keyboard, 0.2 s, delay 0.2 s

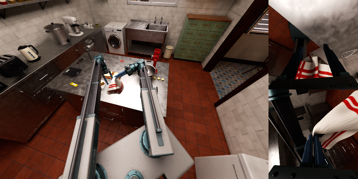R -149 512 541, -87 23 -43, 34 92 -20, 2. L -244 668 635, 30 89 -35, 76 0 65, 56. Camera 890, 0 78 62, 100 0 0

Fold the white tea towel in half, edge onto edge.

R> z2 L> d11 s13 q1 x19
